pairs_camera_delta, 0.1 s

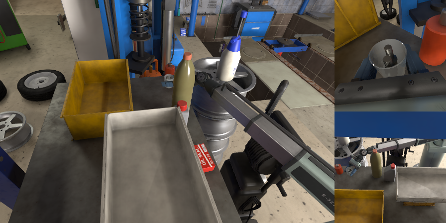R -6 -176 1086, -88 -5 48, 40 -62 67, 57. Camera 679, 5 -72 -69

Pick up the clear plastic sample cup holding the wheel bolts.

position x=-10 y=-26 z=-36 rotation rx=+0.3 ry=-1.4 rz=-1.1 grip=-7
